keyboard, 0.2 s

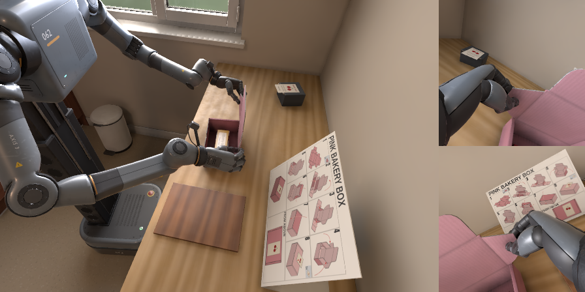R 85 595 516, 55 46 69, 78 0 -62, 0, tips 16 39 123, 24 54 124, 6 57 125, -14 62 121. L 113 598 813, 38 45 -81, -90 -1 -43, 0, tips 17 -35 124, 24 -50 125, 6 -54 124, -13 -55 121. Base. Camera 1605, 3 74 67, 100 -3 0

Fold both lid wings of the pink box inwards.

R> a7 f1 w4 e4 x1 index 0 -1 -1 middle 0 -3 -1 L> a8 s3 q4 ring 0 1 -1
